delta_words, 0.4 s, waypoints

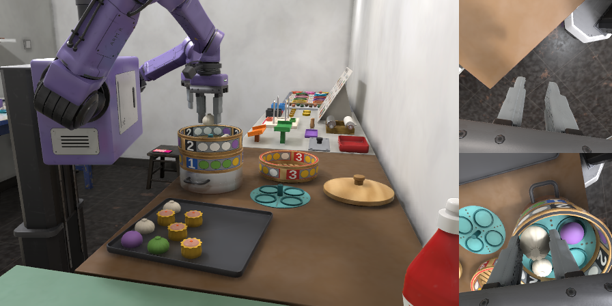R -55 192 1050, 0 100 -1, -93 1 37, 37. L -128 212 1442, 0 100 0, -92 0 -40, 29. Base. Camera 1303, 0 27 96, 100 0 0

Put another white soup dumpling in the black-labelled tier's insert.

R left 21 down 14 away 125 tipaway 1 ccw 23 close 1 L right 0 tipaway 0 B500500500
